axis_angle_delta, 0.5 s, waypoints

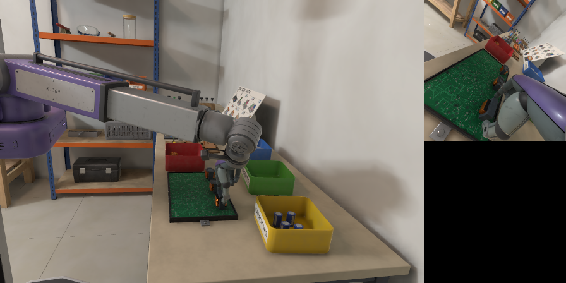R 620 -283 54, 0 0 -100, 12 99 0, 31, tips 15 13 121, 15 82 123, 7 36 86, -9 32 78, -18 32 70. Base. Camera 372 -958 417, 28 92 -28, 96 -28 6

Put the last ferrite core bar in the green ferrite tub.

position: 0.0 0.0 0.0; gripper: 2.2; thumb: 0.0 0.4 0.0; index: 0.0 -1.0 0.0; middle: 0.0 0.0 0.0; ring: 0.0 0.0 0.0; little: 0.0 0.0 0.1
base: 0.0 0.0 0.0
